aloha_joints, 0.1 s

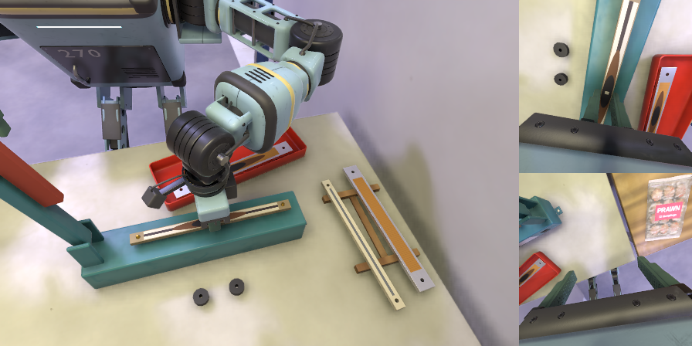R joints 149 31 -92 102 -65 97 -108, 464 -115 242, 0 0 -100, 0 -100 0, 110. L joints 126 46 -90 92 92 -93 -33, 564 271 92, 0 1 -100, -98 -20 0, 19. Torso joints 335. Base. Camera 874 311 636, -60 8 -79, 8 100 4
[2.199, 0.799, -1.577, 1.601, 1.614, -1.620, -0.571, 0.17, 2.597, 0.536, -1.605, 1.778, -1.134, 1.686, -1.880, 1.00, 0.335, 0.000, 0.000, 0.000]

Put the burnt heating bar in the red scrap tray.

[2.218, 0.804, -1.576, 1.610, 1.632, -1.639, -0.567, 0.13, 2.584, 0.538, -1.613, 1.787, -1.142, 1.675, -1.879, 1.00, 0.342, 0.000, 0.000, 0.000]
